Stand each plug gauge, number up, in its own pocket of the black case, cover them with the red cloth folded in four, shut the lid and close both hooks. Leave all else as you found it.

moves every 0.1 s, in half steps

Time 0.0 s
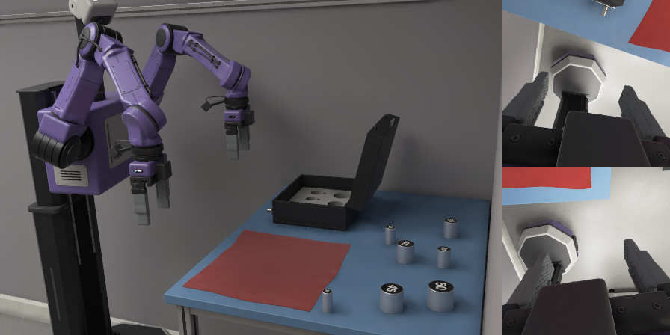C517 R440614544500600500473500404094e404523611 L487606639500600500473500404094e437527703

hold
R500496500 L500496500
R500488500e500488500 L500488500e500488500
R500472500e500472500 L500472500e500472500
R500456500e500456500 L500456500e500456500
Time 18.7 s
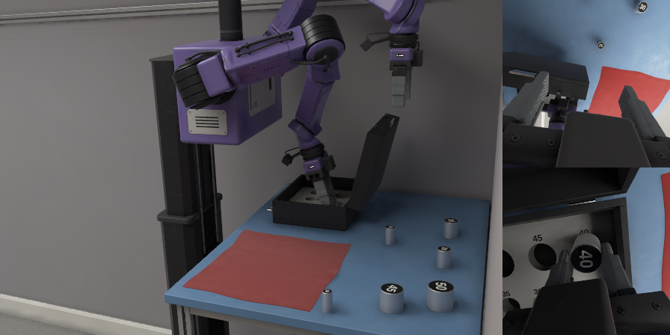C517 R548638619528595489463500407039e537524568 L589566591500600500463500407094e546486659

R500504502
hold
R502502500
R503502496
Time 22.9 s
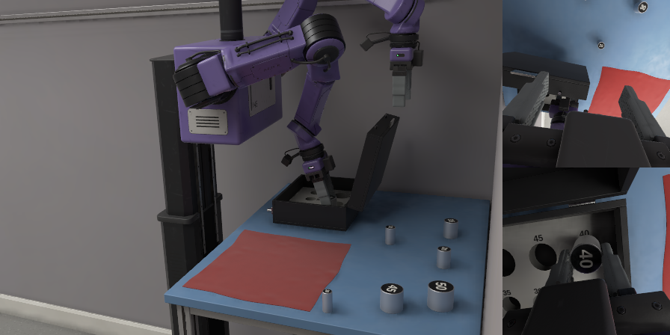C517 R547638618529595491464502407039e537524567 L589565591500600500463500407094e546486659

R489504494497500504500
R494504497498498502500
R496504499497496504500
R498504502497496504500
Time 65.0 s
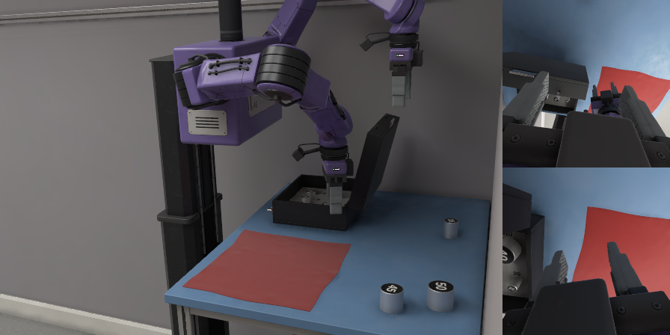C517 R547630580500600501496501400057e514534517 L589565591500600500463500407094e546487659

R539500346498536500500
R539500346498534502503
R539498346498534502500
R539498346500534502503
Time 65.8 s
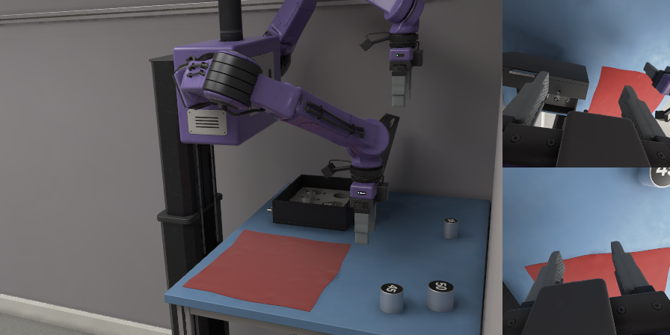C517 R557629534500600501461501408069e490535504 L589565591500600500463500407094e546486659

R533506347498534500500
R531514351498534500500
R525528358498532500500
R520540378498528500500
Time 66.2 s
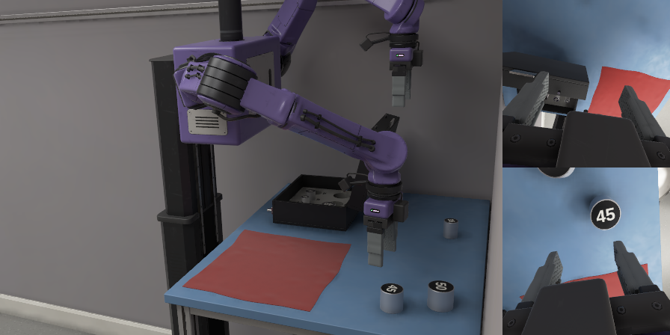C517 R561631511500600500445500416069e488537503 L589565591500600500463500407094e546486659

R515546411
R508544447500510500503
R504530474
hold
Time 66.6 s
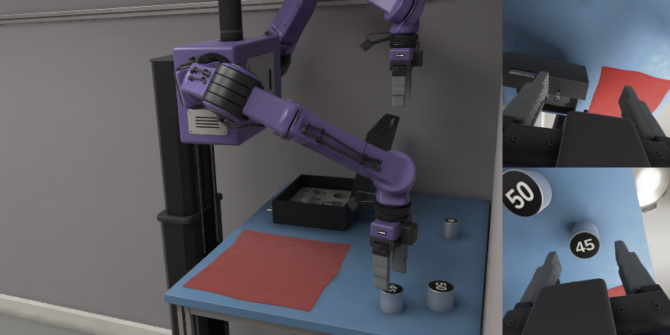C517 R563638502499600501440500420072e490541503 L589566591500600500463500407094e546486659

hold
hold
hold
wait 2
R504516503
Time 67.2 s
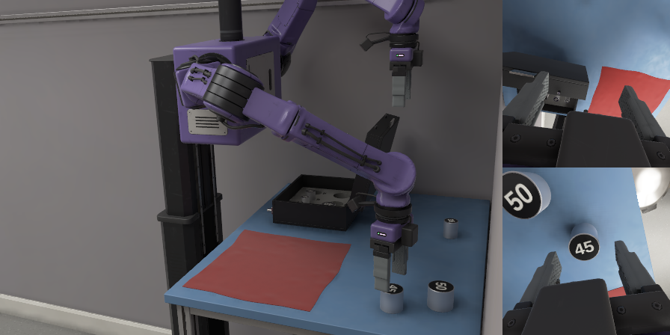C517 R563638502500600500440500420072e490541503 L589566591500600500463500407094e546486659

R505530505498500500493
R505544505
R506548503500500498496
R502540502
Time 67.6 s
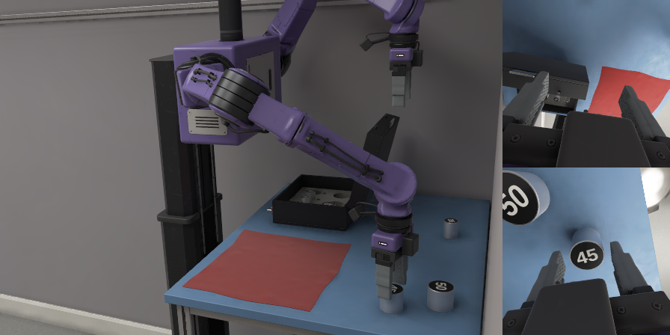C517 R563643502500600500440500420061e493543504 L589565591500600500463500407094e546486659

R502528500
R500516500500500500500
R500506500
hold
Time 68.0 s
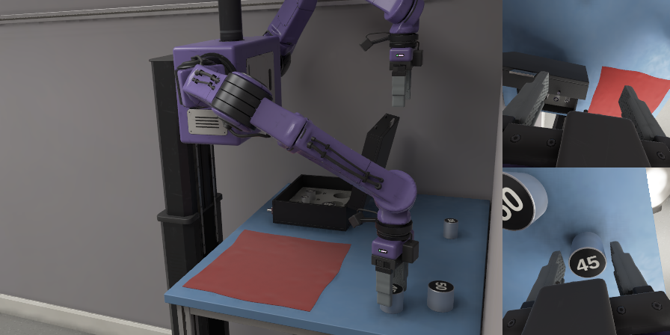C517 R564647502500600500440500420061e494545504 L589565591500600500463500407094e546486659

R500500500500500500460
R500500500500500500460
R500500500500500500460
R500500502500500500490
R500500500500500500490
R500500500500500500490
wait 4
R498482502
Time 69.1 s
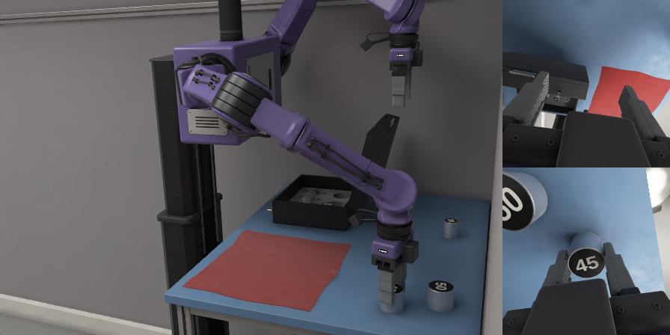C517 R564647502500600500440500420044e494545504 L589565591500600500463500407094e546486659

R497464506
R494436525498496500500
R492416553498492500500
R483410588500488500500
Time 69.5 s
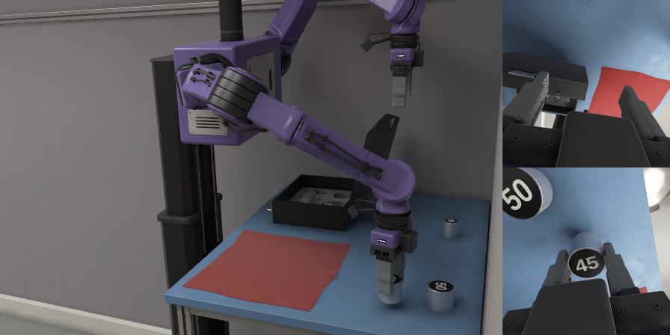C517 R563642504500600500441500419044e491542503 L589566590500600500463500407094e546486659

R476420618500486500500
R469436637500484500500
R463450648500484500500e494476501
R463458652500482500500
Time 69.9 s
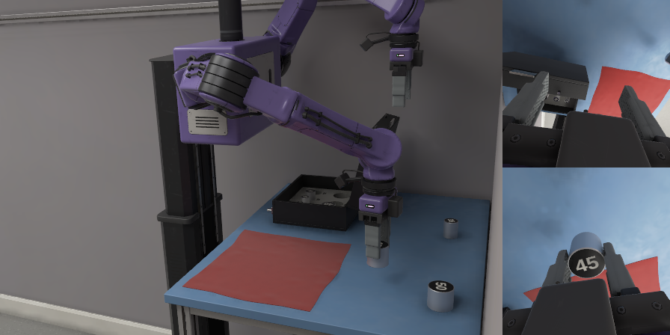C517 R560630523500600499448500415044e488536503 L589566591500600500463500407094e546486659

R461462654502482500500
R461464654502482500500
R458466656502482500500
R458468656500482500500
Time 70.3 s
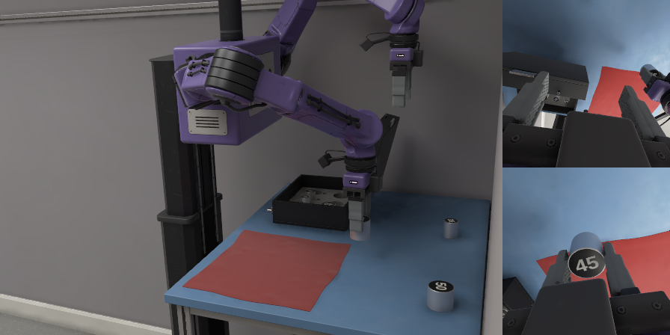C517 R554625546500600500456500410044e492533505 L589566591500600500463500407094e546486659

R458470656500482500500
R459474654500482500500
R458478656500482500500
R466488657502482500500e594502563
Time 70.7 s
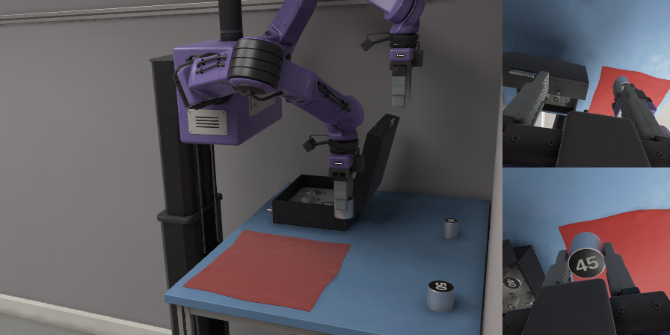C517 R549621570500600499464499407044e503530510 L589566591500600500463500407094e546486659

R474500658502484500500
R488512660502484500500
R498520660502482500500
R506524661502482500500
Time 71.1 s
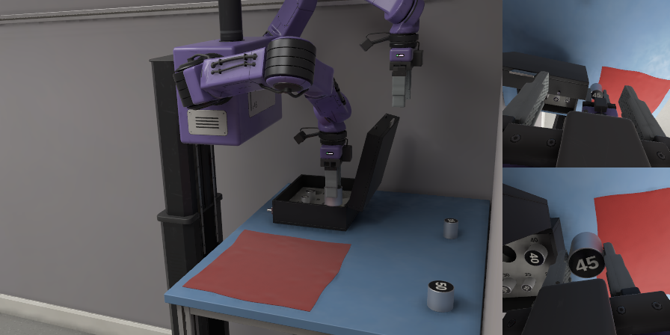C517 R547623593500600499472499404044e519532523 L589565591500600500463500407094e546487659

R510526661502482500500
R514530660502482500500
R519532659502484500500
R524540649502484500500
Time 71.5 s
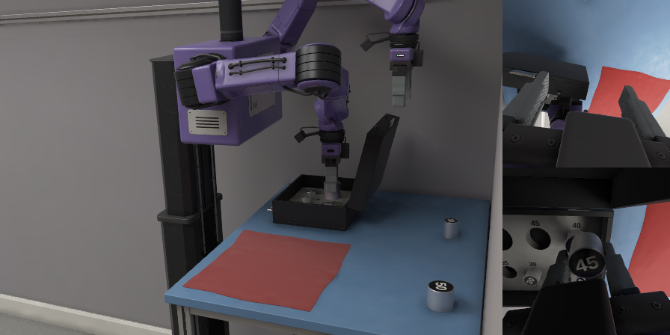C517 R550628617500600499482499402044e534537543 L589565591500600500463500407094e546487659

R526546635502486498500
R523550601
R516548565
R509534532
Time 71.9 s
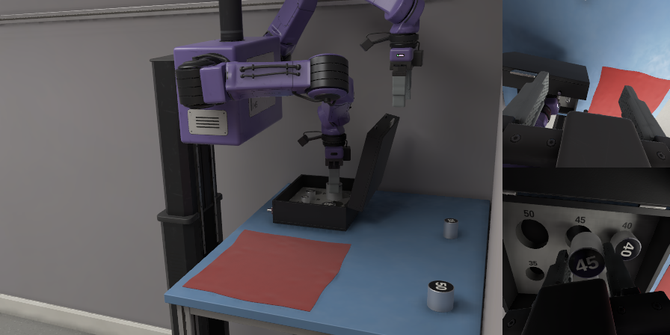C517 R554635634500600500487500401044e539544559 L589566591500600500463500407094e546487659

hold
hold
hold
hold
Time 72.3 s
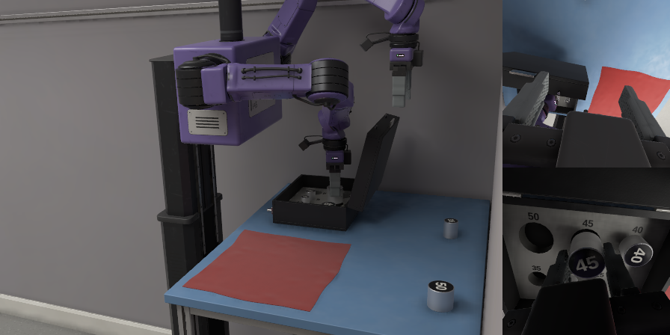C517 R554638636500600500488500401044e540546561 L589566591500600500463500407094e546487659

hold
R500498500
R502502500
R502506500
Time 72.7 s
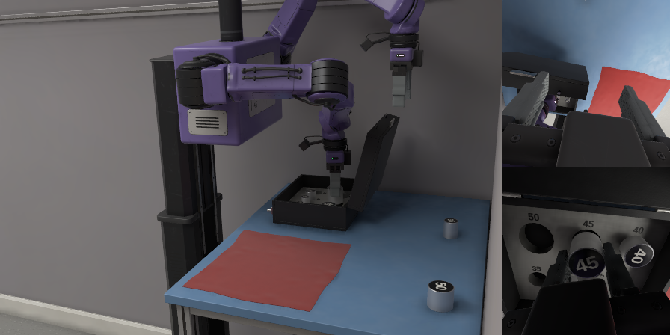C517 R554638636500600500488500401044e540546561 L589566591500600500463500407094e546487659

R502510500
R500510500
R500512500
R500512500
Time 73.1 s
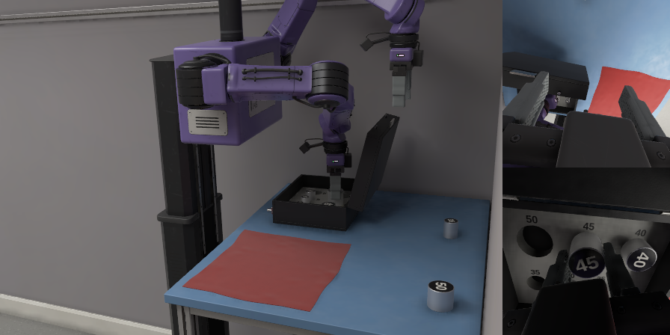C517 R555640636500600500488500401044e540547562 L589566591500600500463500407094e546487659

R500512500
R500512500
R500512500
R500514500
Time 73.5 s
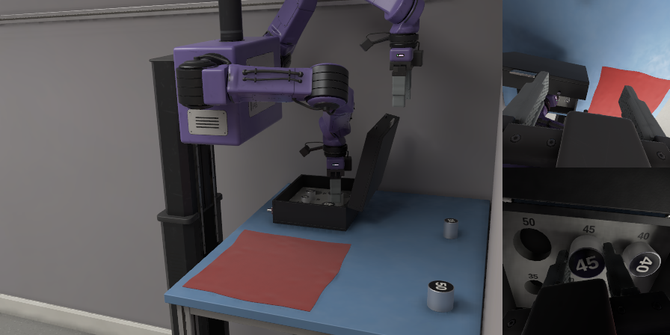C517 R555643636500600500488500401044e540549562 L589566591500600500463500407094e546487659

R500514500
R500510500
hold
hold
hold
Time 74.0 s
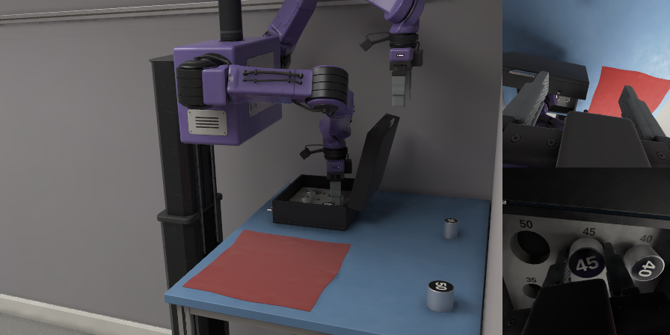C517 R555644636500600500488500401044e540550563 L589565591500600500463500407094e546487659

R500504500498500500510
R500504500500500500509
hold
hold
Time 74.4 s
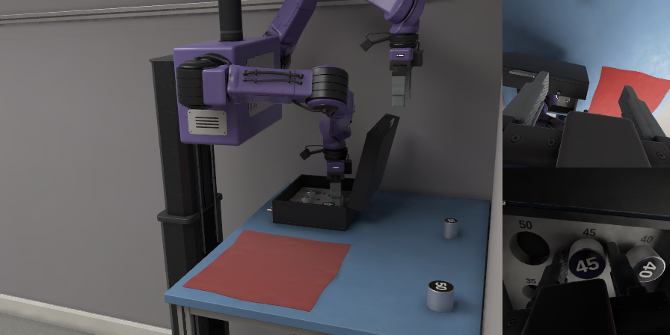C517 R555645636500600500488500401053e540550563 L589566591500600500463500407094e546487659

R498492500
R498476498
R496452487e499474480
R493424469e495454455 Le500500500
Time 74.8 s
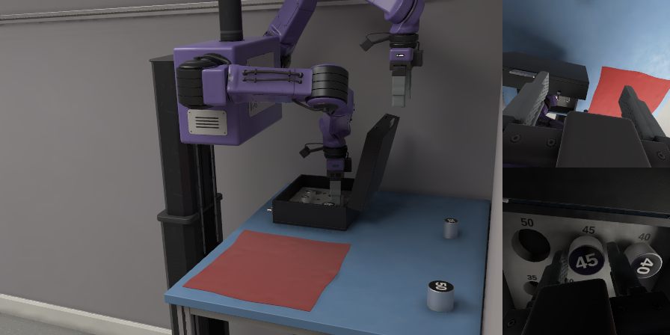C517 R554642635500600500488500401053e540549562 L589566591500600500463500407094e546487659

R489410440498502500500e487442427
R483406410500506500500e474432401
R481418386500512500503e461436383
R479432369500522502500
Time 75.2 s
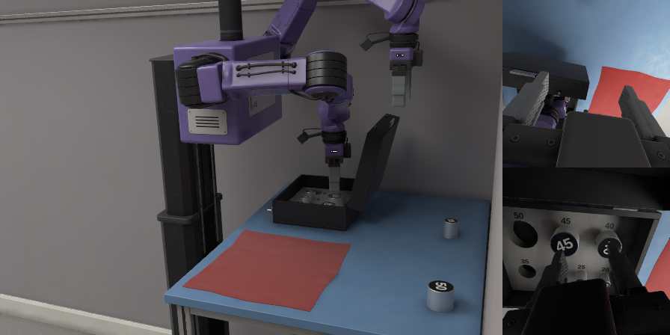C517 R552629625501600500485501401056e537540549 L589565591500600500463500407094e546486659

R483446360498532502500
R488458355498538502500
R496470350498540502504
R507480347500540502500
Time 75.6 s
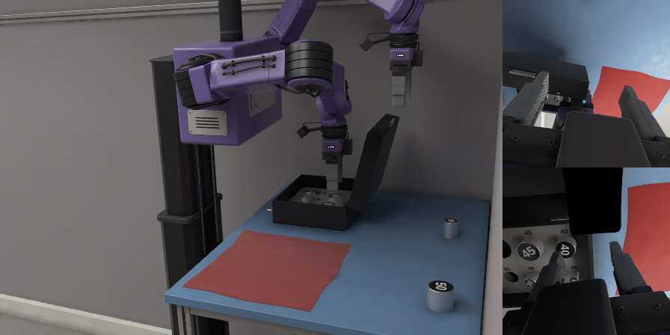C517 R550622603501600500469500405060e526533530 L589566591500600500463500407094e546487659

R519490347500540502503
R529500349500540500500
R539508350498540500500
R547512351498540500500
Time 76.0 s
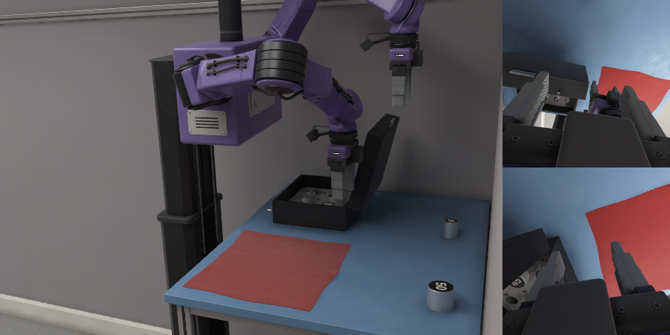C517 R553620580501600501450501413063e511532515 L589565591500600500463500407094e546487659

R550516354498540502504
R552518354500540502500
R554520354500538500500
R556520355500540500500e459520474
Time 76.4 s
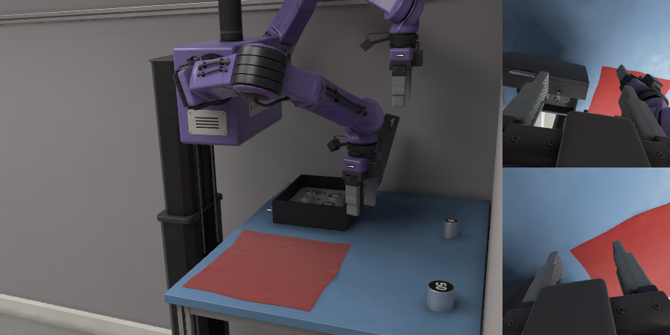C517 R560623558500600501433500426067e502533509 L589565591500600500463500407094e546487659

R556522355498540500505e469524479
R556522357498540500500
R558524359498538500500
R560524359498538500500
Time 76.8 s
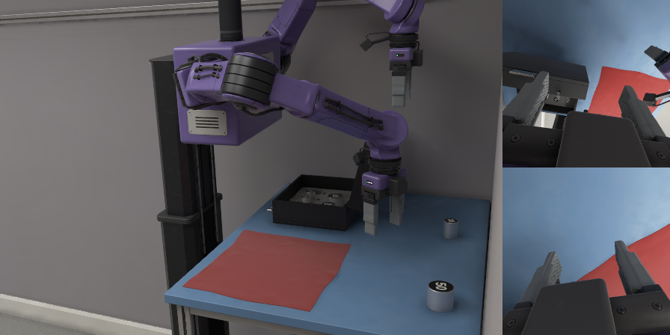C517 R568626536500600501419500441072e498537506 L589565591500600500463500407094e546487659

R563526362498538500504
R567526364498536500500
R572530371500528500500
R578538384
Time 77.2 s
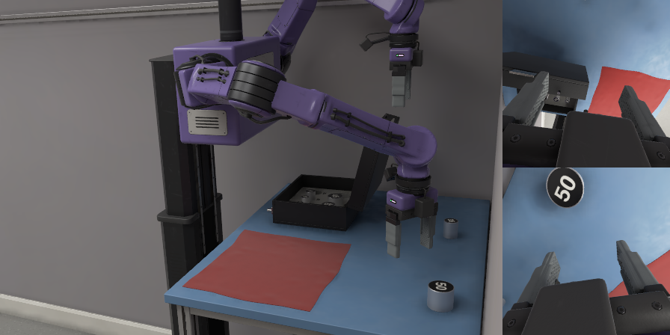C517 R578630515499600500410500457076e502541508 L589565591500600500463500407094e546487659

R571542408500508498500
R558544438
R538536465
R520524485
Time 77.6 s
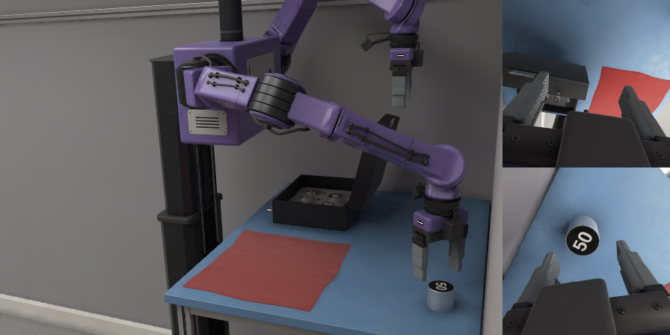C517 R587637503499600501408500461076e511548513 L589566591500600500463500407094e546487659

hold
hold
R502502502498500500500
hold
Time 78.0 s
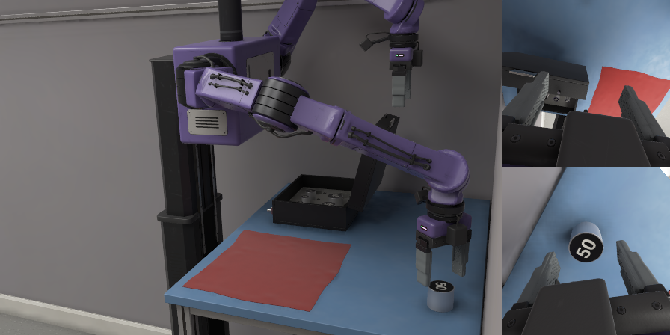C517 R588638502500600500408500461076e512549514 L589565591500600500463500407094e546487659

hold
hold
R500514500
R500528500500500500494
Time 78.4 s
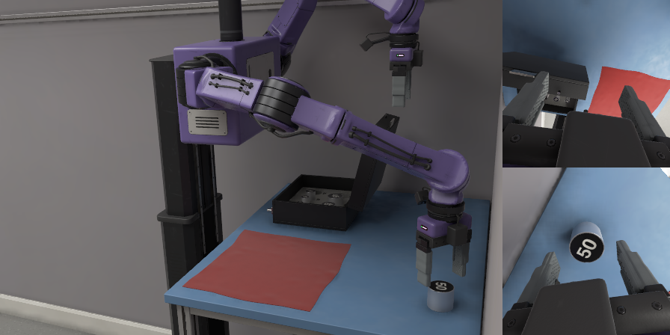C517 R588638502500600500408500461076e512549515 L589565591500600500463500407094e546487659

R500542500
R502546500500500500492
R500540500
R502528500
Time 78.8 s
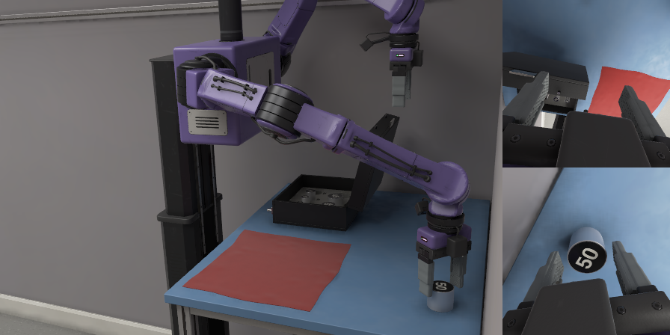C517 R588645502500600500408500461066e514553516 L589566591500600500463500407094e546487659

hold
R500506500
hold
R500500500500500500460
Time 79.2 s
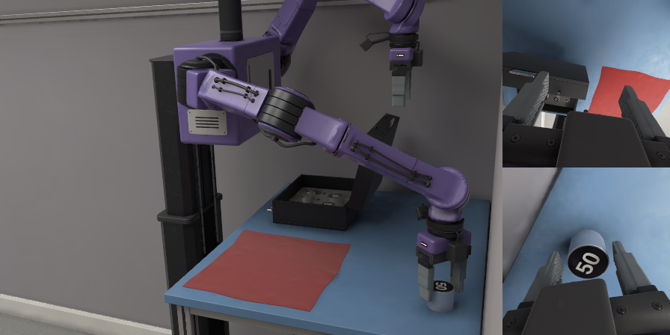C517 R588647502500600500408500461066e514555517 L589565591500600500463500407094e546487659

R500500500500500500460
R500500500500500500460
R500500500500500500490
R500500500500500500490
R500500500500500500490
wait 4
R499484504
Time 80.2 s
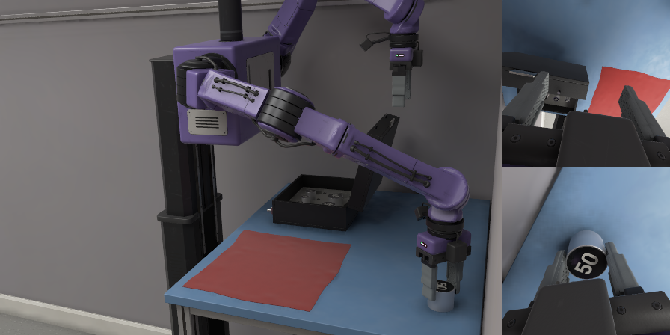C517 R588647502500600500408500461049e514555517 L589565591500600500463500407094e546487659

R496466512
R484444536500492500500
R472426565500484498500
R457422599500474500500
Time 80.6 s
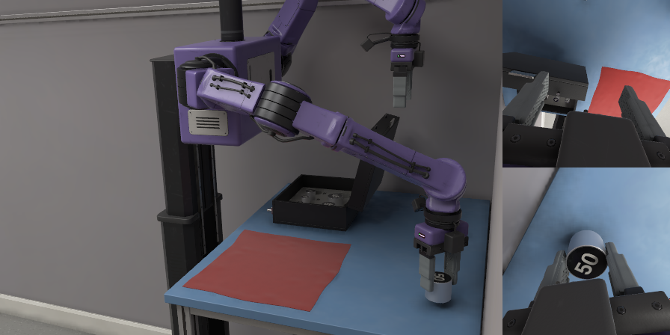C517 R587642506500600500409500458049e511550514 L589566590500600500463500407094e546487659

R445432621500470500500
R439446636500466500500
R436460642500464500500
R434468644502462500500
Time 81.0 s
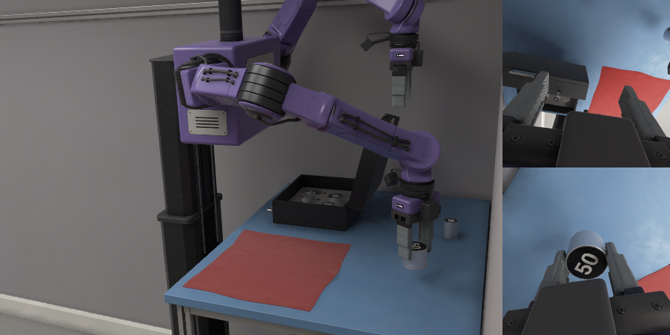C517 R579633525501600499417500444049e505541510 L589566591500600500463500407094e546487659

R432470645502462500500
R428472645502462502500
R426474645500462502500
R424478644500462500500e513488510
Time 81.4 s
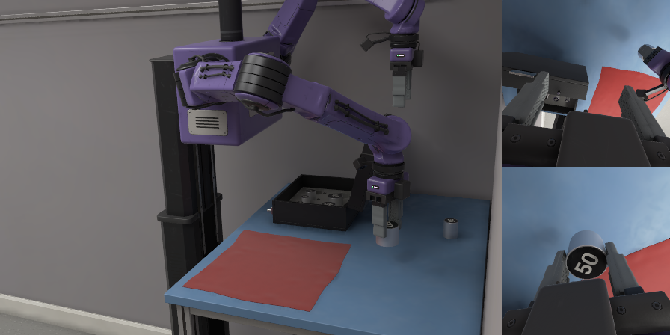C517 R569629546500600500430500429049e504537510 L589566591500600500463500407094e546487659

R422480642500462500500e520488515
R420482642500462500500
R420482640500464500500
R424484642500464500500
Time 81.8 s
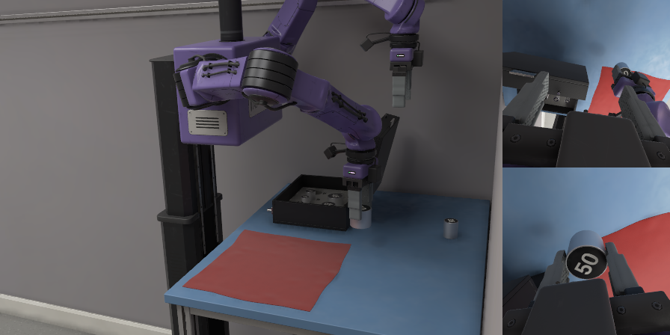C517 R558627568500600499445500416049e508535512 L589566591500600500463500407094e546487659

R430486645502464500500
R439490649502462502500
R455492653502462502500
R472496656500462500500
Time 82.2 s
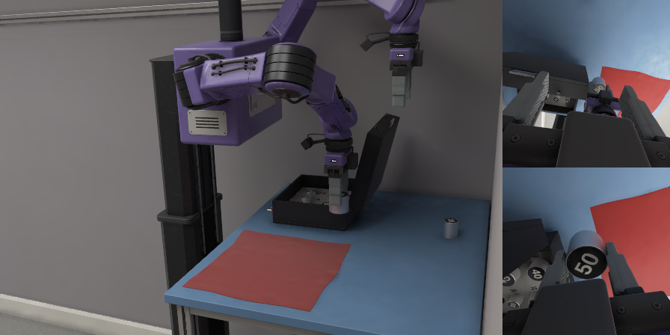C517 R549626590500600500463500407049e519534522 L589565591500600500463500407094e546487659

R492498659500462500500
R508502659500462500500e582528626
R522504659502462500500e572532636
R533506659502464500500
